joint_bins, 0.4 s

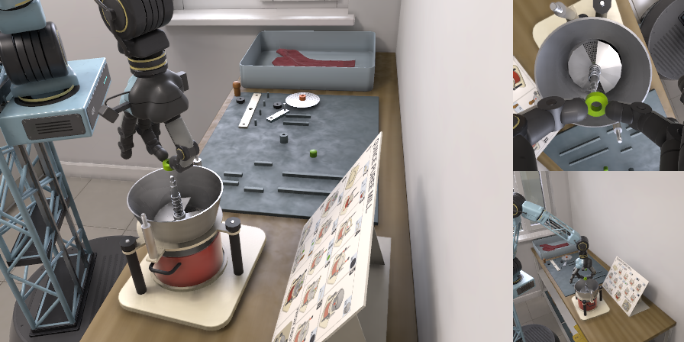R joints 76 18 27 116 -10 49 -172, 392 -441 261, 0 1 -100, -62 79 1, 18, tips 0 -24 158, 30 99 175, 0 17 160, -30 94 176. Torso joints 485. Base. Camera 494 -1171 711, 6 83 -56, 99 -12 -7

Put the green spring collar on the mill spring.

135 132 136 128 122 126 129 6 128 128 128 128 128 128 128 128 128 128 128 128 128 128 128 128
